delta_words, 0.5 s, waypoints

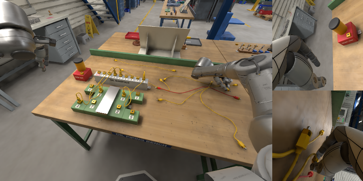R 613 511 513, 36 51 -78, 91 0 42, 1, tips 16 38 135, 17 62 136, 7 48 68, -11 46 61. L -427 281 431, -29 95 -10, 32 0 -95, 16, tips 15 -28 134, 16 -73 136, 7 -47 80, -11 -43 71. Base. Head -9 46. Camera 533, 0 72 69, 100 0 0

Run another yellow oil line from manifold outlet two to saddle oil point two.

R left 42 up 41 away 3 tipaway 4 ccw 7 tipleft 10 close 1t498523491i504478491m500500499r500501499 L up 1 near 1 tipaway 0t500500500i500500500m500501499r500500500 B500500500
